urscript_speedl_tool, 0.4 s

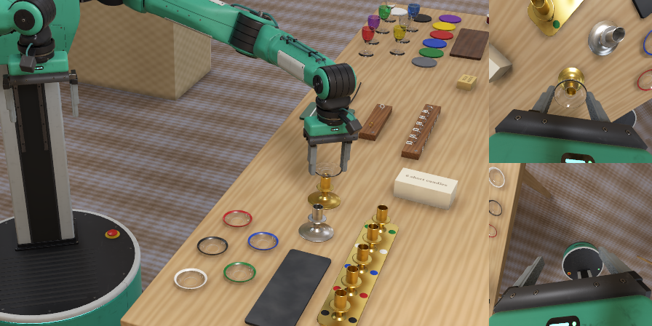R -390 724 1467, 0 100 0, -97 0 -23, 110. L 201 905 1580, 0 100 0, -97 0 -24, 63. Camera 995, 1 49 87, 100 -2 0

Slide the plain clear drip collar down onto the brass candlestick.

speedl(in_tool([0.000, 0.000, 0.000, 0.00, 0.00, 0.00]), a=5) # right
rq_move(0) # right
speedl(in_tool([0.001, 0.004, 0.006, 0.00, 0.00, 0.00]), a=5) # left
rq_move(131) # left
